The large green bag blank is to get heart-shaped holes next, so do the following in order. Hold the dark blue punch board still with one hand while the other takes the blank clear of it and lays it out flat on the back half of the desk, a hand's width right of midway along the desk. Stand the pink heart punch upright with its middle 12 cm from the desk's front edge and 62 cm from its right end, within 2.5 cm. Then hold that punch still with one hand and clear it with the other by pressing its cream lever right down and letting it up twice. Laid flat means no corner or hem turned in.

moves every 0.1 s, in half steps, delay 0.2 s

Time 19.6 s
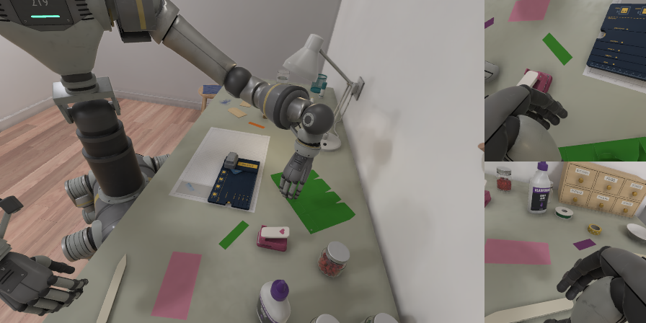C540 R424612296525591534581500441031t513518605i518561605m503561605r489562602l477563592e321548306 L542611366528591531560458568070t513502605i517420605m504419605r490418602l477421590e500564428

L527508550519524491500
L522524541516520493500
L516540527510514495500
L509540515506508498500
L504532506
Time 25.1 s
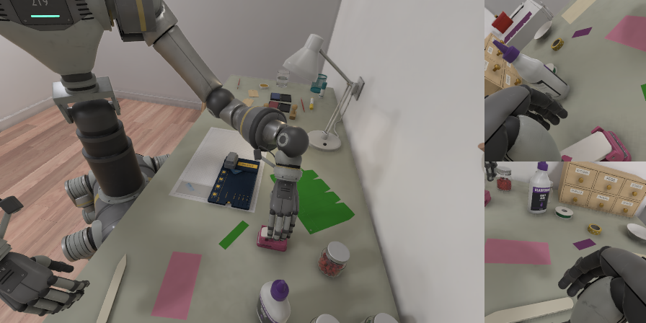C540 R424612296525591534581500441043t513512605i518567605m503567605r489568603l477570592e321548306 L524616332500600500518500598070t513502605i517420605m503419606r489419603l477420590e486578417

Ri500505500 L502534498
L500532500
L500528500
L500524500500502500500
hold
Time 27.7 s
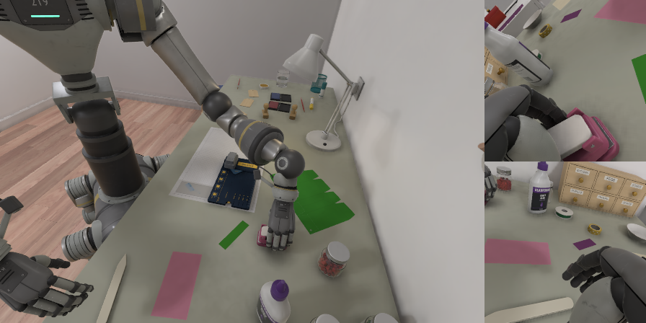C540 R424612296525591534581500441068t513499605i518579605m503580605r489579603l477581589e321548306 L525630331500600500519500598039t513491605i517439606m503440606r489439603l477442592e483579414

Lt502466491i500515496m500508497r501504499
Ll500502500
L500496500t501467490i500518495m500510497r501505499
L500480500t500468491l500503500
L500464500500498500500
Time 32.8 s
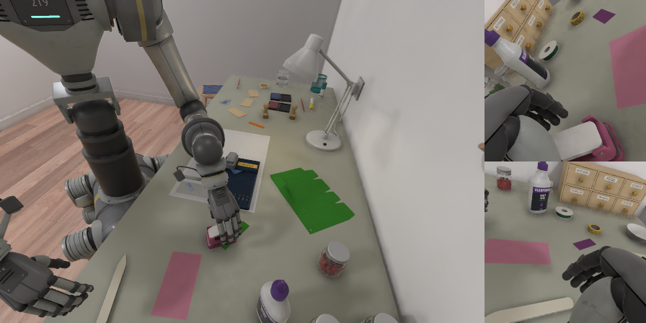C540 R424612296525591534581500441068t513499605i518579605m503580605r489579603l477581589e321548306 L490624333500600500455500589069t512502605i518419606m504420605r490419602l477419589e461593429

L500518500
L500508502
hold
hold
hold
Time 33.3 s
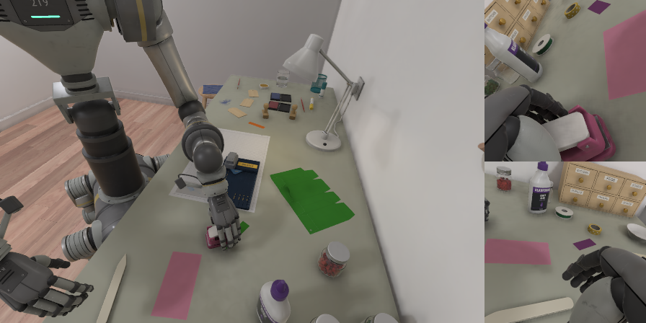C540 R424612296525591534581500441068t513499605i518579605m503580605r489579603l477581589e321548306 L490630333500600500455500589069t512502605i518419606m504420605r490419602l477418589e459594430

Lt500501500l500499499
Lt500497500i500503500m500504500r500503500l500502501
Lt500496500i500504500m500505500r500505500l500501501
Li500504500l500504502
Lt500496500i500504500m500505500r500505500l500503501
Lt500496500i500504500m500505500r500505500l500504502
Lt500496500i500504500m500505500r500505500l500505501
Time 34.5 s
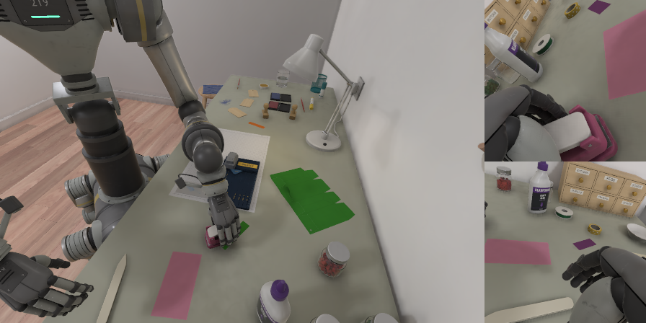C540 R424612296525591534581500441068t513499605i518579605m503580605r489579603l477581589e321548306 L490630333500600500455500589049t513493605i518429605m504432605r490431602l477429592e459594430

Lt500496500i500505500m500505500r500505500l500505500
Lt500501500i500505500m500501500r500505500l500505500
Li500505500r500499500l500505500
Li500506500l500505500
Lt500499500i500506500l500505500
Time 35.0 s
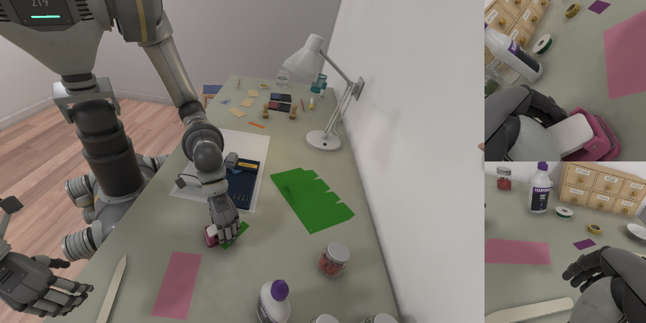C540 R424612296525591534581500441068t513499605i518579605m503580605r489579603l477581589e321548306 L490630333500600500455500589041t513490605i518437606m504437606r490437603l477437592e459594430

Lt500490499i500504499m500503499r500502500l500502500
Lt501477496i500508497m500506498r500503499
Lt502466491i499514495m500509497r500504499l500501500
Lt502467491i499516495r500504499
Lt502468491i499519495m500510498l501502500
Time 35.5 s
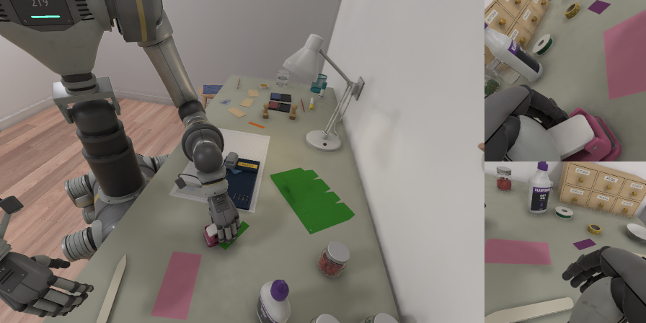C540 R424612296525591534581500441068t513499605i518579605m503580605r489579603l477581589e321548306 L490630333500600500455500589038t513490604i518440605m504439605r490438602l477441592e459594430

Lt501468491
L500490500m500510497l501502500
L500474500
L496456500500498500500
L488442501500496500500
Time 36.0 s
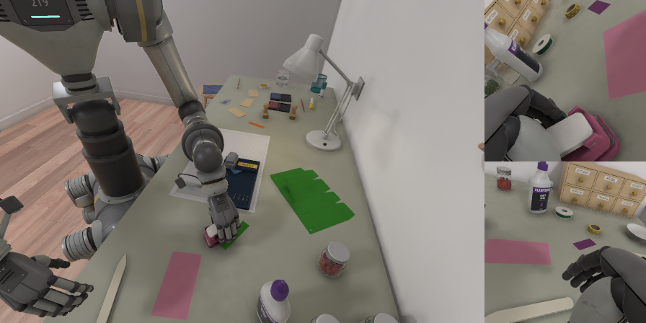C540 R424612296525591534581500441068t513499605i518579605m503580605r489579603l477581589e321548306 L490629333500600500455500589036t514488604i517440605m503439605r490439602l477442592e459594430

L468448504500488500500
L446466507500476500500
L428484510502470502500
L423496511502466500500t499468491i501519494r500503500l501502500e446512499
L421502513500466500500e468506506
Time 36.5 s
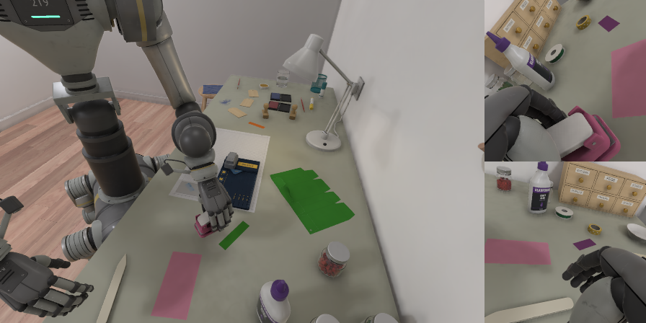C540 R425612296525591534581500441068t513499605i518579605m503580605r489579603l477581589e321548306 L483617334500600500446500584036t514488604i516440605m503440605r490439602l477442592e455595428

L421502513500466500500e478504503
L421504513500466500500e480504495
L423506511500468500500r500505499e483504491
L434518510500476502500e498500492
L450534507500484502500e506498498
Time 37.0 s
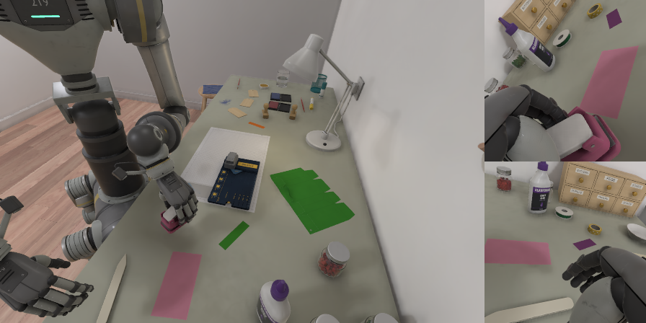C540 R424612296525591534581500441068t513499605i518579605m503580605r489579603l477581589e321548306 L462617337500600500422500562036t513489604i518440605m503439605r489439602l477443592e445597428

L466544506500492500500e508498504
L476544503e516498503
L486536501e516498501
L494526500e508498502
L498514502
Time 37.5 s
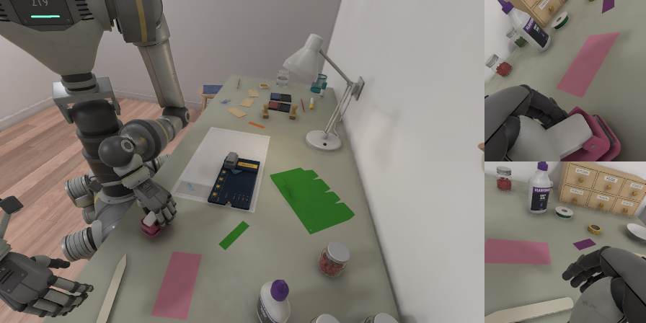C540 R424612296525591534581500441068t513499605i518579605m503580605r489579603l477581589e321548306 L449626339500600500414500551036t513489604i518440605m503440605r489439602l477443592e446597428

hold
hold
L500502500
L500500500
hold
Lr501505499l499501500
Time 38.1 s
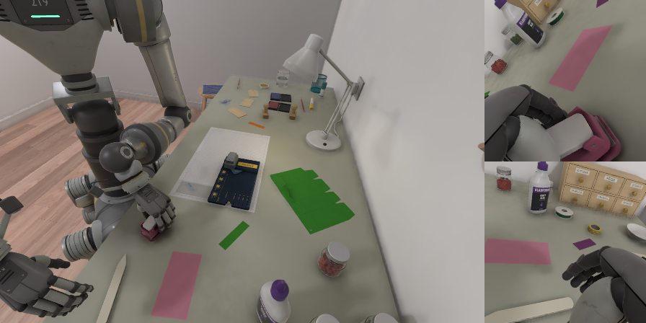C540 R424612296525591534581500441068t513499605i518579605m503580605r489579603l477581589e321548306 L448629339500600500414500551036t513489604i518440605m503440605r489439602l477443592e447597428

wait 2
Lt500481497i499510498m500505499r500503499
Lt500498500i500501500m500501500r499500500l500501500
Lt500501500i500499500m500499500r500499500l500499500
Lr500499500
Lt500500499i500499500m500499500r500499500l500498500
Li500499500m500499500r500498500l500497500
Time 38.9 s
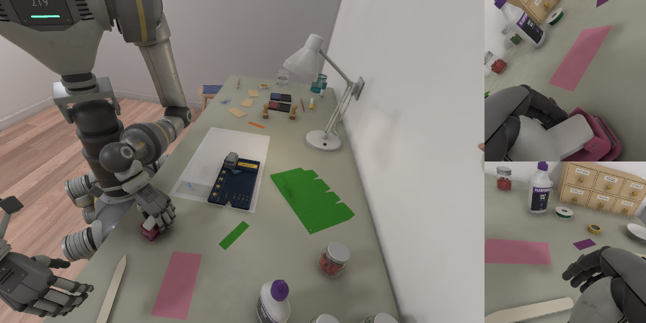C540 R424612296525591534581500441068t513499605i518579605m503580605r489579603l477581589e321548306 L448629339500600500414500551040t513491605i518439606m503438605r489438602l477443592e447597428

Lt500504500i500496500m500495500r500496500l500495500
Lt500505500i500492500m500492500r500492500l498487500
Lt500505501i500490500m500490500r500490500l497479498
Lt500505500i500489500m500490500r500489500l500485498
Lt500503500l502494499
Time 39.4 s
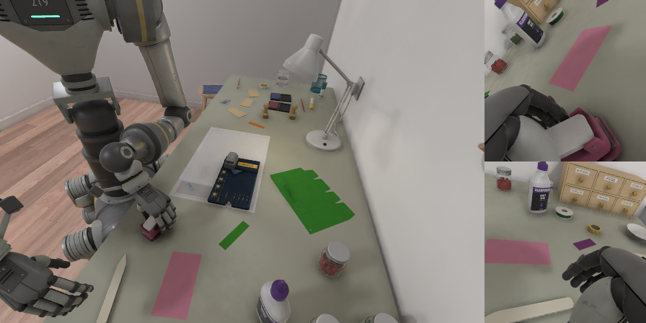C540 R424612296525591534581500441068t513499605i518579605m503580605r489579603l477581589e321548306 L448629339500600500414500551050t513495604i518432606m503432606r489432603l476433592e447597428

Lt500501500
L500492500l501500500
L500478500l500499500
L500462498
L500450500
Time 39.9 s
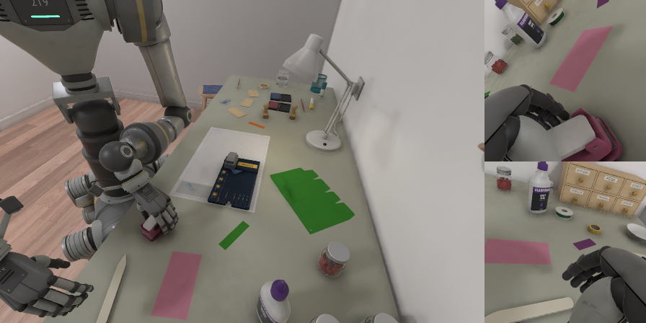C540 R424612296525591534581500441068t513499605i518579605m503580605r489579603l477581589e321548306 L448628339500600500414500551062t513498605i518423606m503423606r489423603l478423591e447597428

R504500506 L500444502498502502500
R511498519502498500500 L504446506496504504500
R520498537502496498500 L509456513490508507500e523494517
R529496552504496498500 L515472521485514511500
R538494566506494498500 L520484525481516515500
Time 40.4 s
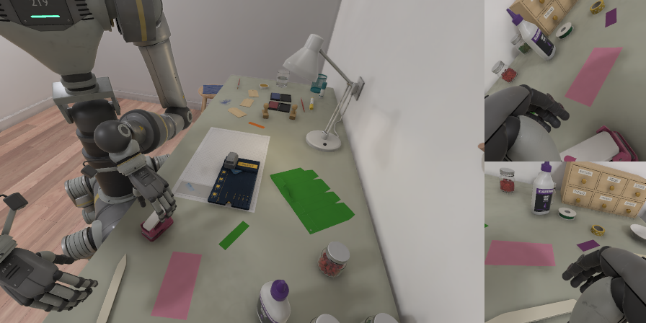C540 R426612299525590535582500442068t513499605i518579605m503580605r489579603l477581589e321548306 L448614339498600497415500553062t513498605i518423606m503423606r489423602l477421590e448597426

R545494575504494496500 L518488525481516515500
R543494578504494496500 L513490519485512513500
R538494568506494496500 L509492513489508509500
R531494552 L504496508492506504500
R522498537504496498500 L502500504
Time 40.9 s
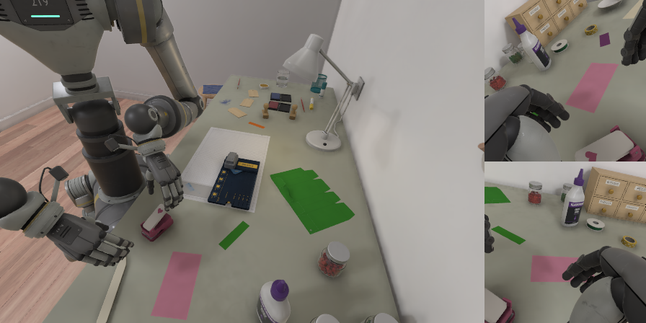C540 R436610319525588541585500447068t513499605i518579605m503580605r489579603l477581589e327555308 L452610345484597482423499564062t513498605i518423606m503423606r489423602l477421590e456593441

R513498523
hold
hold
R500500500
hold
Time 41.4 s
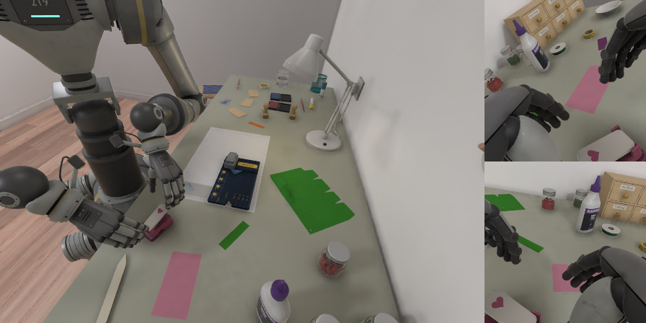C540 R440610326526586543586500449068t513499605i518579605m503580605r489579603l477581589e332559310 L452610346483597480424500566062t513498605i518423606m503423606r489423602l477421590e458592445

Lt503498500i500498499
Lt524485500i500489497m500492500r500498500l499500500
Lt543463490i502476492m500478499r499490499l498496498
Lt543444475i504465483m500459488r498473493l494488494
Lt518436463i504471481m501459481r497466487l491480486
Lt492448466i502482485m501476486r497474486l492482485
Lt485470481i501492492m501491492r498487490
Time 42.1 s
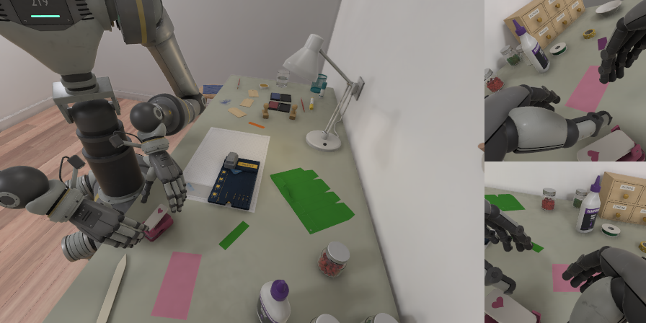C540 R440610326526586543586500449068t513499605i518579605m503580605r489579603l477581589e332559310 L452610346483597480424500566051t562455590i521392594m503390600r488403599l473413586e458592445

Lt491490494i499501501m500497497r499493494l498492492
Lt496502503i495517514m499513509r500501500l499496495
Lt494515509i492543524m499553516r501531514l500511507
Lt487527510i494565518m501582492r504571504l507547512
Lt477536503i498561506m502569463r506575469l513566489
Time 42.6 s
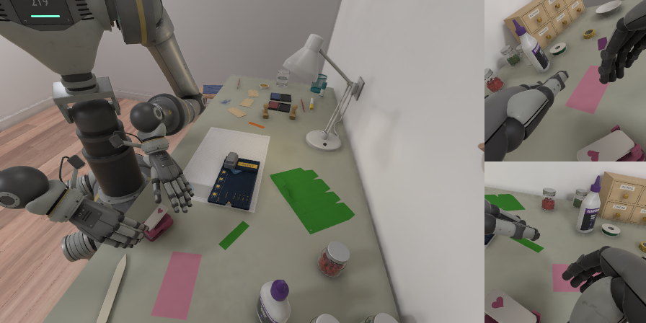C540 R440610326526586543586500449068t513499605i518579605m503580605r489579603l477581589e332559310 L452610346483597480424500566017t550417567i519392593m503383595r486385589l467399575e458592445

Lt476533495i500537498m505534460r505547457l511551466
Lt483522495i500515497m502507480r502514469l509521466
Lt492510497i500504499m500502494
Lt496503498m500500498r500500495l501500495
R500506504 L500506500t499501499i500502499r500500497
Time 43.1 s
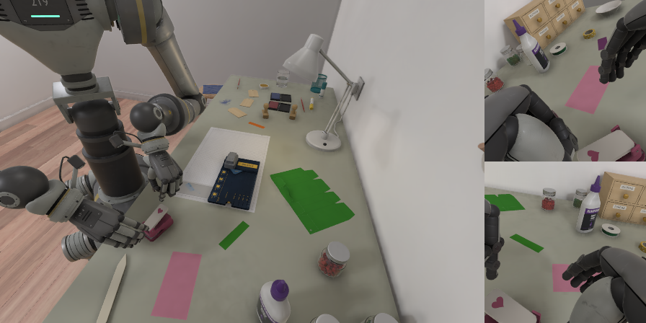C540 R440610326526586543586500449068t513499605i518579605m503580605r489579603l477581589e332559310 L452610346483597480424500566000t521460570i514457605m505463564r492466559l481468553e458592445

R503520510500502500500 L498518498500504500500t499501499m500500499
R507534518500504500500 L496526498500506500500t498501499
R509546523500506500500 L496526500500506500500
R509548523500506500500 L498520500500504500500
R509542521
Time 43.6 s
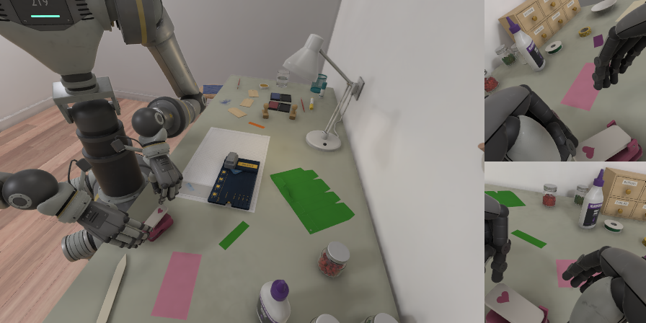C540 R441615329526586543585500447068t513499605i518579605m503580605r489579603l477581589e332562312 L452614345483597481426500568000t518462568i514460604m505463562r491466556l481468550e458592446

R509536517500502500500
R509532515
R511530513
R509528513
R507520510
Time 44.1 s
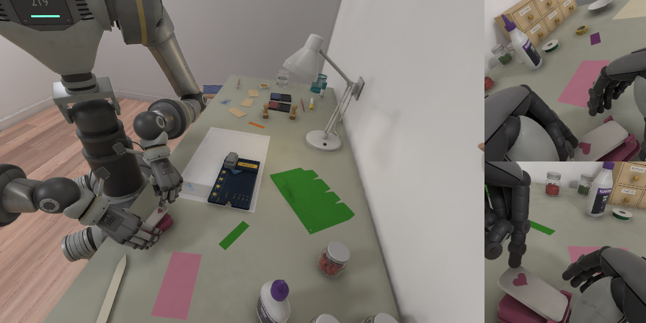C540 R444626334527586542583500445068t513499605i518579605m503580605r489579603l477581589e335571318 L452616345482597481427500569000t518463568i514460604m505464562r491466556l481468550e458591446

hold
R500502500
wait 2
Rt500502500i500497500m500497500r500498500l500489503
Rt500504500i500495500m500495500r500496500l500488503
Ri500495500m500495500l500490502
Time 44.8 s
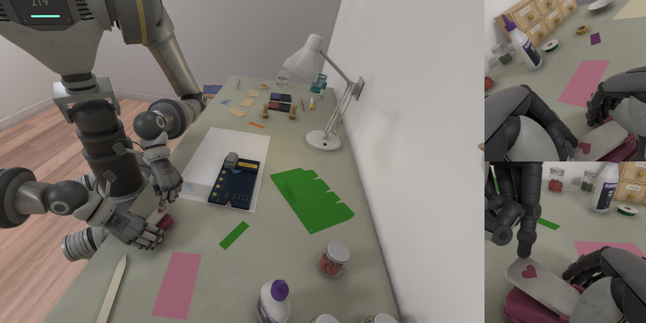C540 R445629336527586542583500445068t513499605i518579605m503580605r489579603l477581589e337573320 L452616345482597481427500569000t518463568i514460604m505464562r491466556l481468550e458591446

Rt500503500i500495500m500495500r500496500l500494500
Rt500503500i500495500m500495500r500496500l500496500
Rt500503500i500495500m500495500r500496500l500496500
Rt500503500i500495500m500495500r500496500l500495500
Rt500503500i500495500m500495500r500496500l500495500
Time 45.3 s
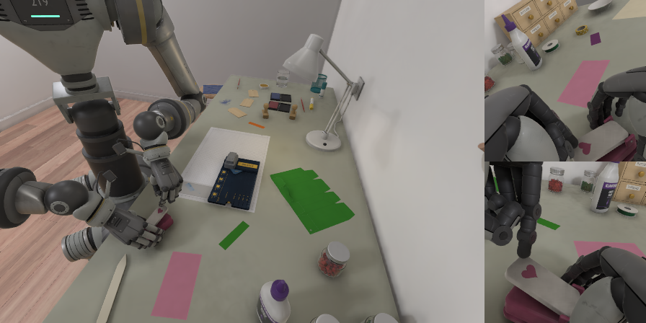C540 R445629336527586542583500445056t513504605i518572605m503572605r489574603l477566592e337573320 L452616345482597481427500569000t518463568i514460604m505464562r491466556l481468550e458591446

Rt500503500i500495500m500495500r500495500l500495500
Rt500503500i500495500m500495500r500495500l500495500
Rt500504500i500495500m500495500r500495500l501495500
Rt500504500i500495500m500495500r500495500l501495500
Rt500504500i500495500m500495500r500494500l500495500
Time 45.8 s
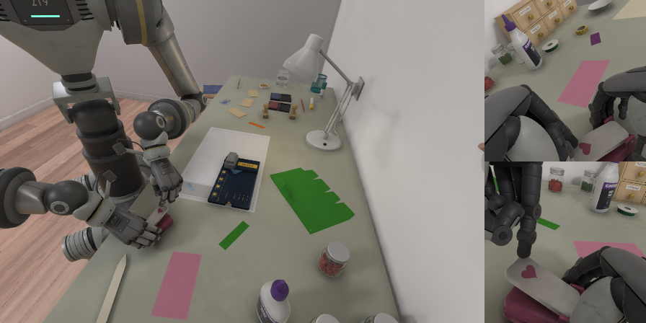C540 R445629336527586542583500445044t513508605i518564605m503565605r489567603l476559592e337573320 L452616345482597481427500569000t518463568i514460604m505464562r491466556l481468550e458591446

Rt500503500i500499500m500499500r500493500l500503500
Rt500510499i500497499m500499499r500496499l500504500
Rt500517498i500494499m500498499
Rt500520497i500492499m500496499
Rt500520497i500490498m500494499
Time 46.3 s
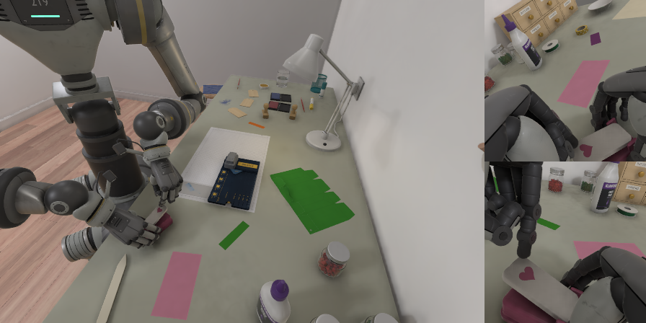C540 R445629336527586542583500445039t513509605i518561605m503561605r489561603l477557592e337573320 L452616345482597481427500569000t518463568i514460604m505464562r491466556l481468550e458591446

Rr500498499l500498500 L500508500
L500524500
L500536500
L500542500
L498546502i499496502
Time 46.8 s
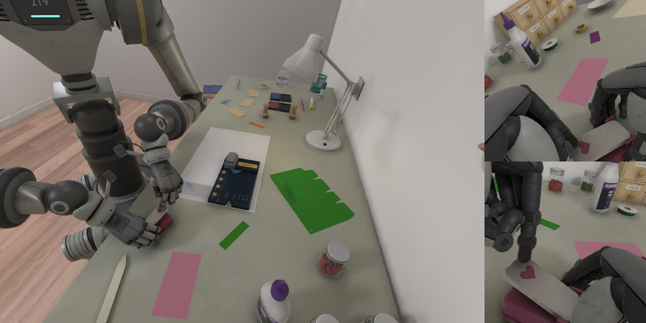C540 R445629336527586542583500445037t513511605i518561605m503560605r489562602l477556592e337573320 L452618345482597481427500569000t518463568i514460604m505464562r491466556l481468550e458591447

L498546502i499496502e500498506
L498538502502502502500i499496502e502498504
L494532504e498502502
Le494504502
hold
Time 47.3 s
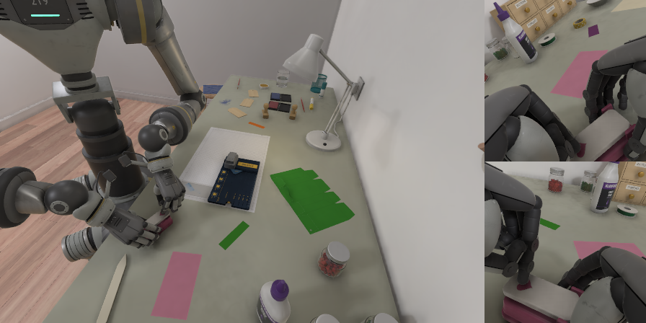C540 R445629336528587542583500445037t513511605i518561605m503561606r489562602l477556592e337573320 L453625345483596479428502569000t518463567i516467602m505464562r491466556l481468550e458591448

L492530506i498491503
Li498490504
hold
L494522504i498489504
L494508504i498488504
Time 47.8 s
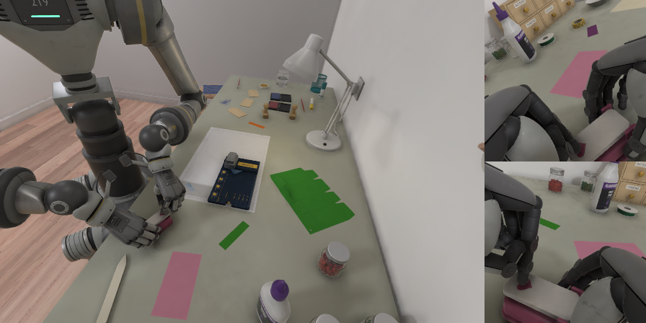C540 R445629336528586542583500445037t513511605i518561605m503561606r489562602l477556592e337573320 L452625345482596479428501569000t517464568i516467602m505464562r491466556l481468550e458591448

L494492504i498488504
L498474502i498487504
L500470500i498487503
L502472500i498488503
L502478500
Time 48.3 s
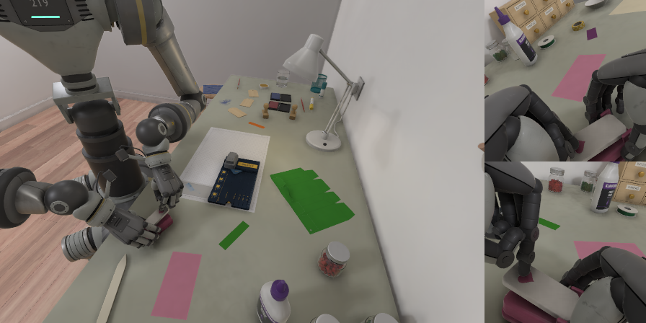C540 R445629336528586542583500445037t513511605i518561605m503561606r489562602l477556592e337574320 L451620345481596481428500569000t518463567i515460605m505464562r491466556l481468550e458591448

Rr501499500 L500488500i500501500
R500500500 L500502500i501506498
L500522500i501507498
L500536500e500496508
L500542500i500503499e498496508
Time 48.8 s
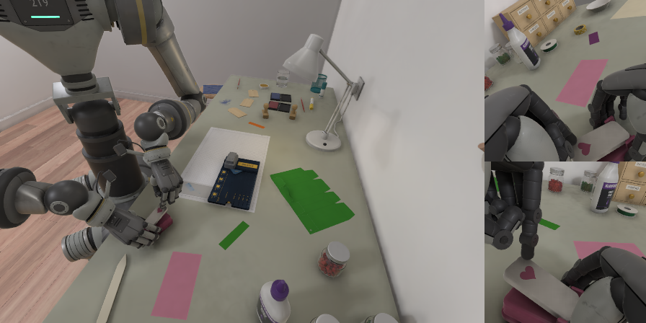C540 R445629336527587542583500445037t513511605i518561605m503561606r490562602l477556592e337573320 L452617345482597481428500569000t518463567i514457605m505464562r491466556l481468550e458591447

L500546502e494500508
L498546504i500501500e492502506
L496540504i500499501e494502504
L494532504
Li499493503
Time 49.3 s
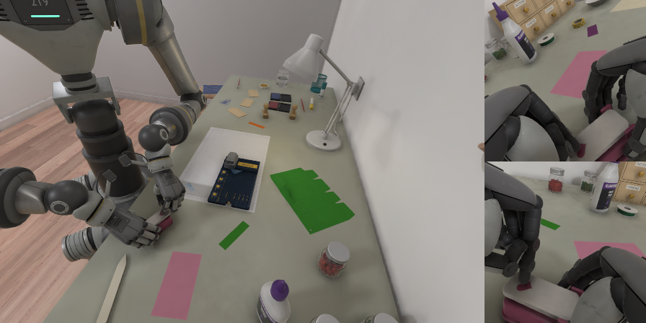C540 R445629336527587542583500445037t512511605i518561605m503561606r490562602l477556592e337573320 L453624345482596480428502569000t518463567i515466602m505464562r491466556l481468550e458591448

Li498491503
L492524506i498490504
L492508506i499492503
L492490506i498491503
L496474502i498492502
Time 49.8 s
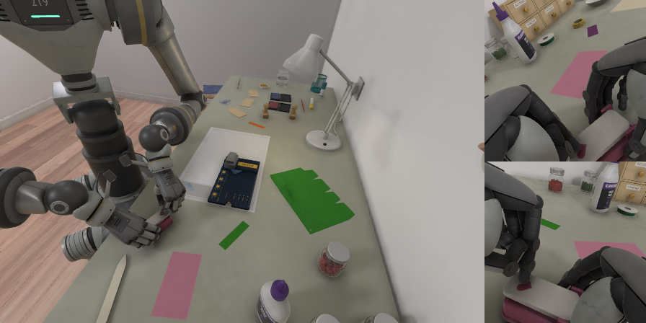C540 R445629336528586542583500445037t512511605i518561605m503561606r490562602l477556592e337573320 L452624345482596480428501569000t518463567i515465603m505464562r491466556l481468550e458591448

L500470502
L502470502i499492502
L502476502i499492502
Rt502519497i499490498m500494498 Li500499500
Li500501500
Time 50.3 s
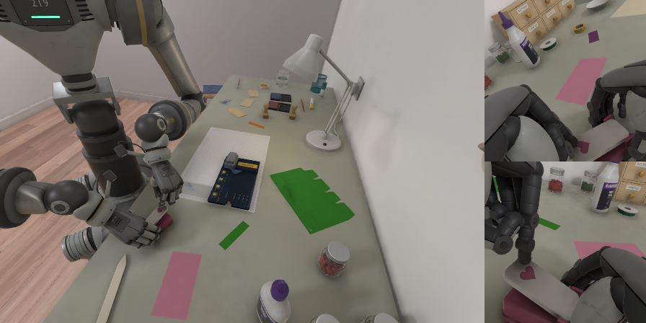C540 R445629336527586542583500445037t513511605i518561605m503561606r490562602l477556592e337574320 L452617345482597481428500569000t518463567i514458605m505464562r491466556l481468550e458591447

Li500501500
hold
Rt501511499i500494499m500497499r500499500 L504494500
Rt500501500i500499500m500499500r500501500 L516484503
Rt500499500i500501500m500501500l500501500 L528472504
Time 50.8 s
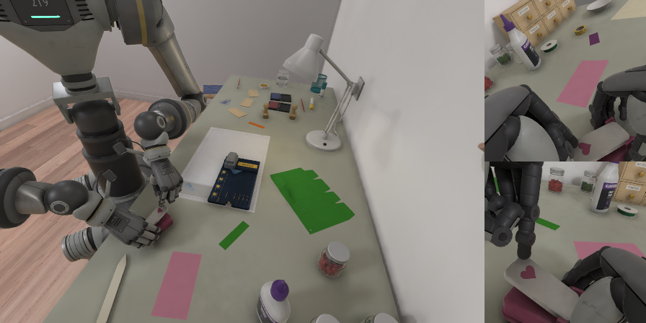C540 R445629336527586542583500445037t513511605i517561606m503561605r490562602l477556592e337573320 L452616345482597481428500569000t518463567i514459605m505464562r491466556l481468550e458591447

L534464506e534486500
Rt500500499i500501500m500501500r500502500l500502500 L539460508
Rt500499500i500501500m500501500l500502500 L541458508
Rt500496500i500504500m500504500r500505500l500505500 L536462506
Rt500494500i500509500m500510500r500508500l500510500 L528470504
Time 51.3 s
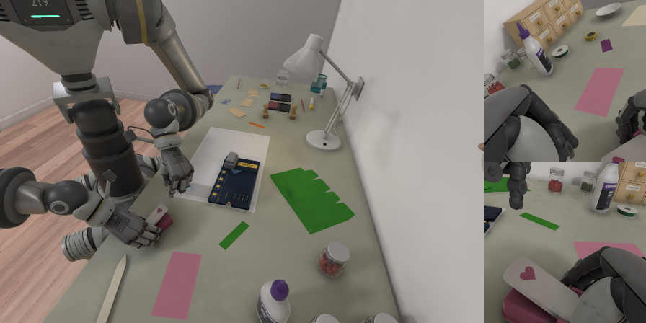C540 R445629336528586542583500445041t513509604i517563606m503562606r490564602l477557592e337573320 L460606347482597481428500569000t518463567i514459605m505464562r491466556l481468550e465588447

Rt500493500i500512500m500512500r500510500l500516500 L518482503
Rt500492500i500512500m500512500r500511500l500518498
Rt500492500i500511500m500511500r500510500l500514496 L502498500
Rt500495500 L500500500
Rt500499500
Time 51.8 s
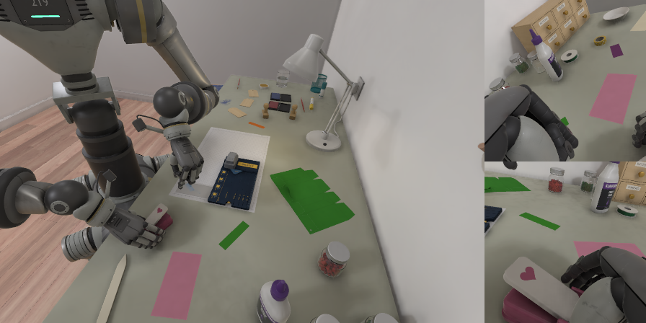C540 R445629336527586542583500445065t513499605i517577606m503576606r490577602l476578591e337573320 L465601348482596481428500569000t518463567i514459605m505464562r491466556l481468550e470586447

Lt500500501i500499500
Lt499501513i499488503m499499508r500501503
Lt498514531i500470504m499494525r500501518l501502510
Lt496538534i501461500m498471539r498481540l499493531
Lt496542522i502469497m499454532r498451542l496466539
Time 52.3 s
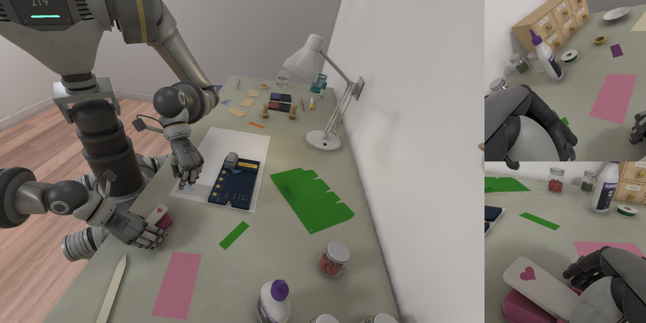C540 R445629336527586542583500445073t513497605i517582606m503582606r490581602l477580590e337573320 L466601348482597481428500569000t517463575i514452607m505464568r492467558l481468551e470586447

Lt498533506i503482497m499459516r498449526l494448525
Lt499516499i503487497m500476503r500466506l496454504
Lt500507498m500487500r500484498l499476494
Lt500503499m500493500r500492498l500490495
Lr500495499
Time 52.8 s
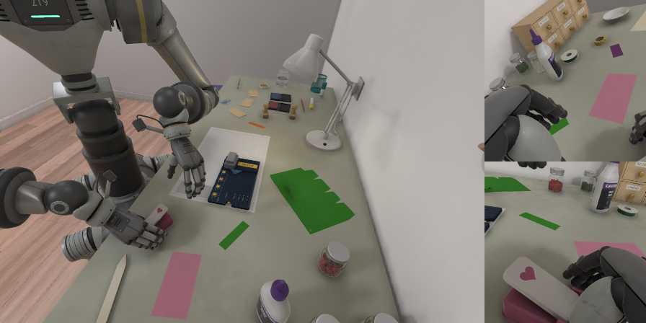C540 R445629336527586542583500445073t513497605i517582606m503582606r490581602l477580590e337573320 L465601348482597481428500569080t513508604i517415606m504416605r489416603l476419589e470586447

hold
R498494496
R493478490
R487462483
R483452477
